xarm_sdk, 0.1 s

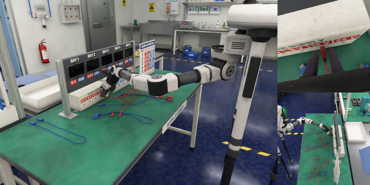R 941 96 48, 56 -3 -83, -4 -100 0, 26. Base. Camera 165 1074 587, 42 -82 -39, -89 -46 -1
arm.set_servo_cartesian([940.6, 95.6, 48.4, 180.0, -34.4, -2.5])
arm.set_gripper_position(198)
base.move(0.0, 0.0, 0.0)

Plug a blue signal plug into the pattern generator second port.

arm.set_servo_cartesian([915.1, 87.2, 71.9, 179.5, -31.8, -1.0])
arm.set_gripper_position(260)
base.move(0.2, 0.0, 0.0)
